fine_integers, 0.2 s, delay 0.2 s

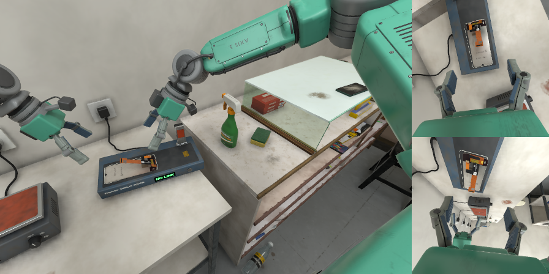R 546 -110 190, 9 60 -79, -99 16 1, 95. L 602 52 177, -7 -45 -89, -99 16 0, 95. Base. Head -30 40. Camera 119 -44 526, 66 -38 -65, -50 -87 0
54627,-10989,18975,-16747,19706,5776,9486,60249,5248,17706,17849,-20924,4336,9488,0,0,0,-5250,6990

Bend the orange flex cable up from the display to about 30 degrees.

done
